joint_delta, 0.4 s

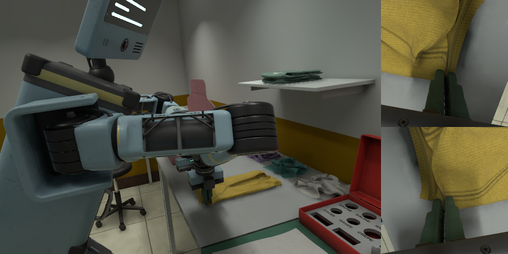R joints 119 22 -114 117 75 -60 10, 391 -32 17, 5 16 -99, 100 -3 4, 4. L joints 113 35 -109 123 71 -65 2, 386 90 16, 5 -16 -99, -100 0 -5, 4. Torso joints 395. Base. Camera 156 -747 466, 26 94 -24, 95 -29 -10

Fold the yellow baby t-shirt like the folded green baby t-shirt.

R518501500507517499499496 L511502509506516491498496 B500500500
